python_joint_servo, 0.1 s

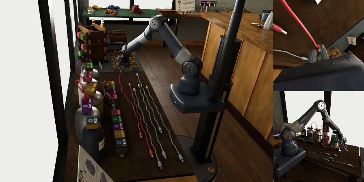R joints 40 55 76 -34 33 -79, 466 -434 101, 7 -45 -89, 90 -37 25, 16. Torso joints 513. Base. Camera 698 1295 891, -18 -85 -49, -98 17 6
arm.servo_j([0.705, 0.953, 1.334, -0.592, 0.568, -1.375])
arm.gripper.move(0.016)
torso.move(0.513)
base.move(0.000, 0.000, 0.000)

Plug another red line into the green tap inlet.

arm.servo_j([0.716, 0.873, 1.369, -0.243, 0.581, -1.501])
arm.gripper.move(0.000)
